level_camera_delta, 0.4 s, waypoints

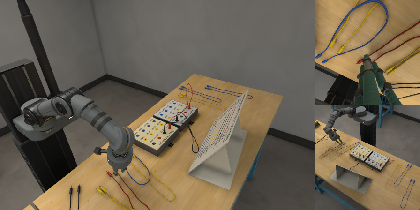R -219 782 642, -22 93 30, 55 37 -75, 24. Base. Camera 832, -3 56 83, 100 5 0

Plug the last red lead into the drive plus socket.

R474525535511499507500 B500500500
